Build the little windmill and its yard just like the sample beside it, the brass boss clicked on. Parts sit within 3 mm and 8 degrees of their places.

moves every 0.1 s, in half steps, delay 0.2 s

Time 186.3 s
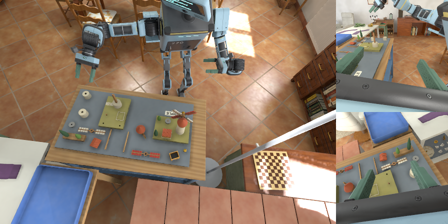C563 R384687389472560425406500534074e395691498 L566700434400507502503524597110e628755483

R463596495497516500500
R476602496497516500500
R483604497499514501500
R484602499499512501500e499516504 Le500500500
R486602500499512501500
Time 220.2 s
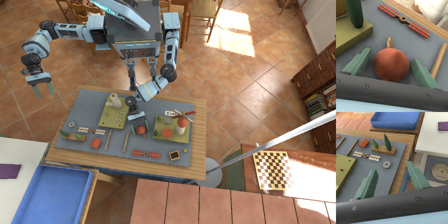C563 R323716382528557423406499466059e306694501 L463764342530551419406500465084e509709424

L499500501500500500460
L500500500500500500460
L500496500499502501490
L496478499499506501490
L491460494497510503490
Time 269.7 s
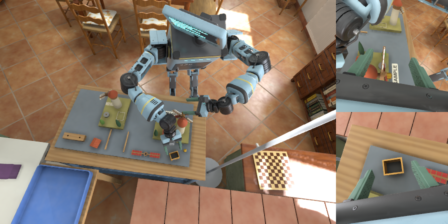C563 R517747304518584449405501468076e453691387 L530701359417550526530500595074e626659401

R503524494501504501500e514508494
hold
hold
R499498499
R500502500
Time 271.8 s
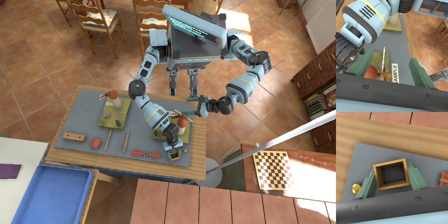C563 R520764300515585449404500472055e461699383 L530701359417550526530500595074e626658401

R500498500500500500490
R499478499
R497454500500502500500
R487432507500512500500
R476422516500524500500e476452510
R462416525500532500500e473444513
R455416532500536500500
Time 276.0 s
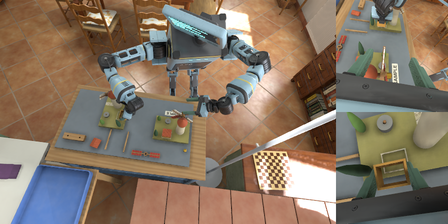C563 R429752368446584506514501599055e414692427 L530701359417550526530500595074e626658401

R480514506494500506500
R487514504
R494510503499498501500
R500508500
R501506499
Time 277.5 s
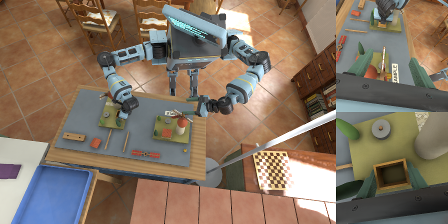C563 R424759371449586506514501599055e412693431 L530701359417550526530500595074e626658401

hold
hold
R501502499500500500511
hold
hold
hold
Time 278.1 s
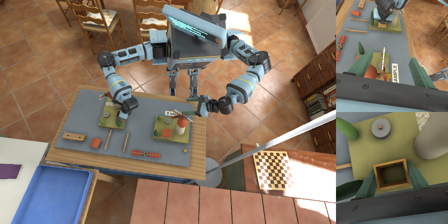C563 R424759370449586507513500599066e412693431 L530701359417550526530500595074e626658401

R503486500
R514462497
R521436493
R524418487500498500500
R525408483500496500500e507472484 Le500500500
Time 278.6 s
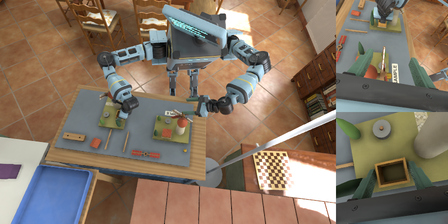C563 R426753370449586506514501599066e412692430 L530701359417550526530500595074e626658401

R522404480500496500500
R518402476500496500500
R519404474503494500500e519458471
R522404469501494501500e525436471
R526406461499494501500e532426470
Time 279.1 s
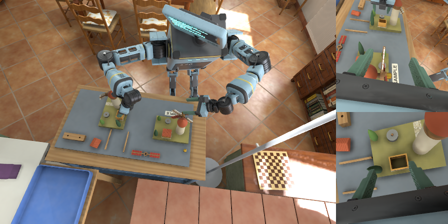C563 R432727365449586504510501600066e416683425 L530701359417550526530500595074e626658401

R535416453500494500500e542434460
R543430441500494500500e552444450
R550448431499494501500e560454441
R558464423499492501500e568464435
R561482420501492501500e574474435
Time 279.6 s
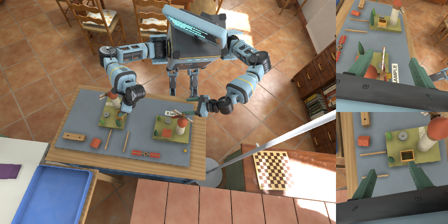C563 R441705352449586501504501600066e428666413 L530701359417550526530500595074e626658401

R564494417500492500500
R562506416499492501500
R561518417499492501500
R557534424499492501500
R551552430499494501500
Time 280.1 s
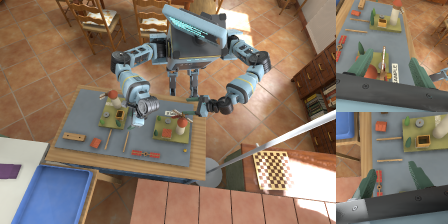C563 R459702329448585499497500600066e450663395 L530701359417550526530500595074e626658401

R543570439499494501500
R533586451499492501500
R524594464499492501500
R519600471499494499500
R517600474499494499500
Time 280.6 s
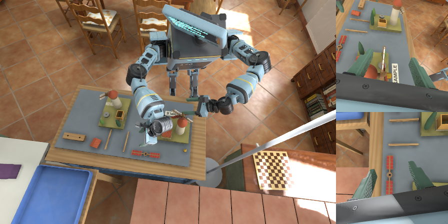C563 R471720313447585495490499600066e466674384 L530701359417550526530500595074e626658401

R515596479499494501500
R512590481499496501500
R508580483500496500500
R501566487500496500500
R494554492
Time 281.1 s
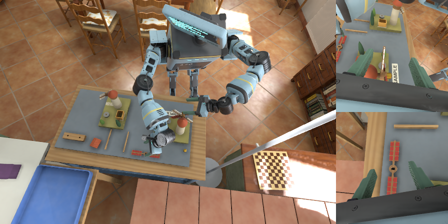C563 R475746307447585493486500599066e473688380 L530701359417550526530500595074e626658401

R493536496
R496514499
R500502500
hold
hold
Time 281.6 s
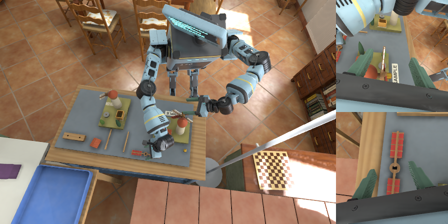C563 R474756305448585492485500599066e475693379 L530701359417550526530500595074e626658401

R496516501500498500480
R493530504
R492536503e496512501
R492532500499498499500e497508500
R492526500
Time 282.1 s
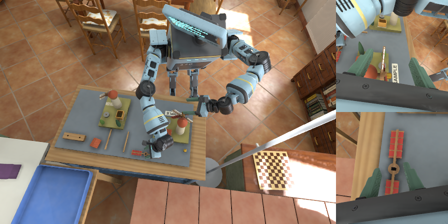C563 R473762305448585491484500599046e474695379 L530701359417550526530500595074e626659401

R492518500
R494514500
hold
hold
R501500501500500500460
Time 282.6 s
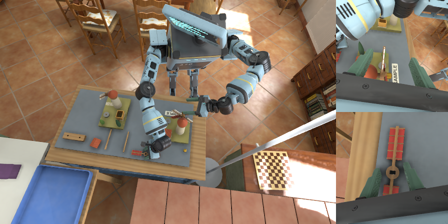C563 R472766305448585490483501599046e473697380 L530701359417550526530500595074e626658401

R501500501500500500460
R500500500500500500460
hold
R500496500
R500478500500500497500
R497456503499500496500
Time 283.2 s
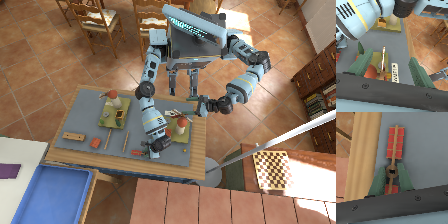C563 R472766305448585491483501599024e473697380 L530701359417550526530500595074e626658401

R492436509496498493500
R486424514494494489500
R480412520493492485500
R476406524491492480500
R476404524490492479500
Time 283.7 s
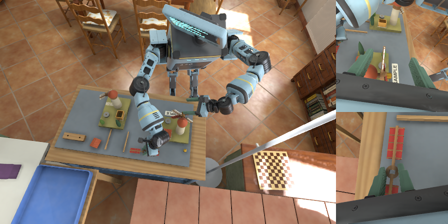C563 R470750308454588485480506598024e459684385 L530701359417550526530500595074e626658401

R478406526488492478500
R479404524487490476500
R476406524485490475500e434468559
R469410532487490473500e433478566
R464418540487488473500
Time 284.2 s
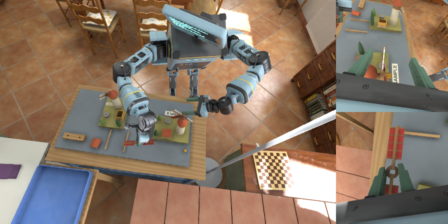C563 R463723315476593471474522594024e437674400 L530701359417550526530500595074e626658401

R453432549484488473500
R446448556485488472500
R439464563484488471500
R436478569484488471500
R435488570484486471500
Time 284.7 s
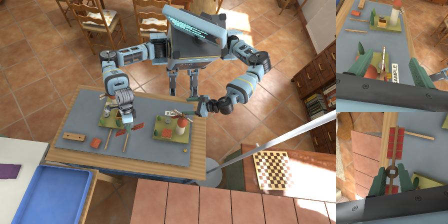C563 R449703330506589455473545585024e418678423 L530701359417550526530500595074e626658401

R433494569484486471500
R432496570484488471500
R433496572484488471500
R433496572484488471500
R430496572484488471500
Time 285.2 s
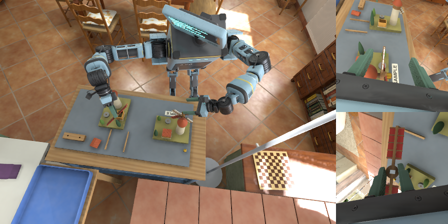C563 R432701348533577445477563574024e407693450 L530701359417550526530500595074e627658401

R430496572485488472500
R430498572485488472500
R432504573485488475500
R432512573487488476500
R433524569487490476500e503508534
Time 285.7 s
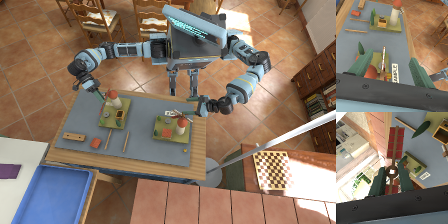C563 R413700368558555440489578562024e407703467 L530701359417550526530500595074e627658401

R436536566488490478500
R441546563488492480500
R453554554490492482500
R470558546491494486500e500500511
R488556536493494490500e504504515
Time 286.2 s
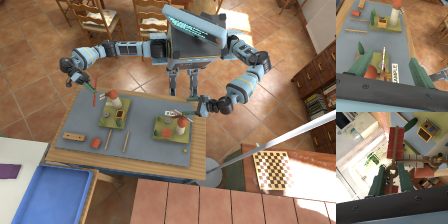C563 R395709386573534441501586551024e408707474 L530701359417550526530500595074e626658401

R512544522496496493500
R528526508497498494500
R523514500500498497500
hold
hold
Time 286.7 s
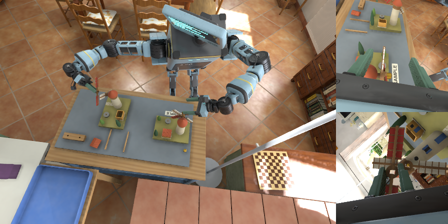C563 R396721393578525442506588546024e409709478 L530701359417550526530500595074e626658401

hold
R500520506499502501500
R502540513499504501500
R506538511499504501500
R511526505
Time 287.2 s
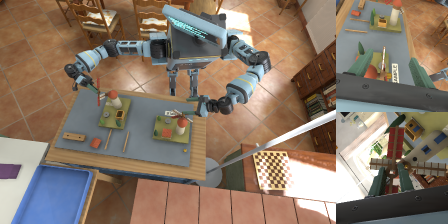C563 R397724394577525442506589546024e410710480 L530701359417550526530500595074e626658401

R513514501
R513504498e506512508
R513500498e504510507
R513498498
R514500500
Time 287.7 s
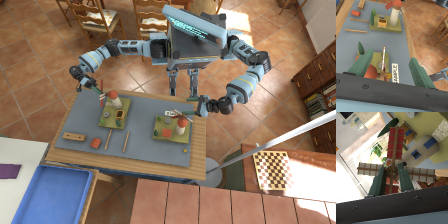C563 R400729394576525441506589545024e411713483 L530701359417550526530500595074e626658401

R513500498
R507500498
hold
hold
R507498498
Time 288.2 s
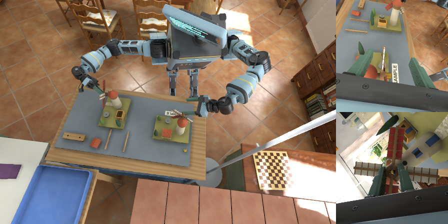C563 R402729394576525441506589546024e412713485 L530701359417550526530500595074e626658401

R513498498
hold
R503500500
hold
hold
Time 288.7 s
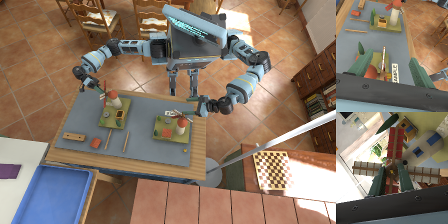C563 R404729394576525440506589546024e412713486 L530701359417550526530500595074e626658401

R503500500500500500515
hold
hold
hold
R496498501 L504500501
R476490507500498503500 L527500507500492500500
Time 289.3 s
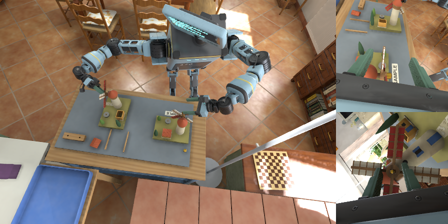C563 R404729394576525441506589546039e412713486 L530701359417550526530500595074e626658401

R461476512499496504500 L554498513501484499500
R473446493496494510500 L578498520503476497500e598482540
R494422469495490517500 L591498524503470497500e617494549
R511410455492488520500 L595498523503466497500e618500559
R516408452492488520500 L591498521503464497500e607502565
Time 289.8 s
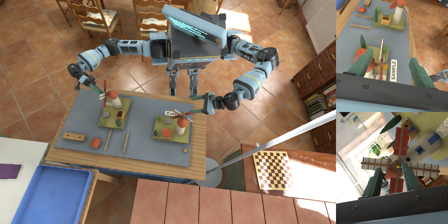C563 R398720394577528443499590544039e409708479 L543701363415551514516499599074e647655409

R516408449493488518500 L587500523503464497500e593502568
R518412447493488518500 L584500520503464497500e582502571
R522416440492488520500 L581500517503462497500e569498575
R527424437492488520500 L577500516503464497500e555492576
R532444439492486520500 L568500516503468497500e541488570
